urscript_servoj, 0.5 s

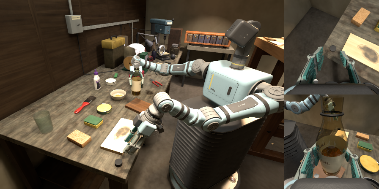R joints 29 65 74 124 -92 -69, 421 -366 183, 36 85 -40, 93 -38 3, 62. L joints 67 -18 56 -6 -90 -4, 638 39 127, 53 -15 -84, -28 -96 0, 50. Torso joints 79. Camera 801 452 614, -40 -77 -49, -90 44 3
servoj([0.5054, 1.1305, 1.2951, 2.1620, -1.6032, -1.2079]) # right
rq_move(123) # right
servoj([1.1641, -0.3104, 0.9769, -0.1044, -1.5758, -0.0667]) # left
rq_move(149) # left
set_torso([0.079])

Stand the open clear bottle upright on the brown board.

servoj([0.2218, 1.1355, 1.3800, 2.2954, -1.4614, -1.3761]) # right
rq_move(143) # right
servoj([1.1626, -0.3106, 0.9800, -0.1054, -1.5766, -0.0669]) # left
